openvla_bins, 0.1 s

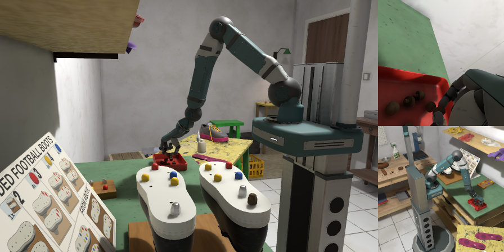R -90 140 1253, -1 98 19, -89 -9 45, 4, tips 18 33 106, 18 59 109, 7 45 63. Base. Camera 409, 1 -98 -19

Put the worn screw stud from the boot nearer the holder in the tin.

128 132 128 128 128 128 0 128 128 129 128 128 128 128 128 128 128 128 128
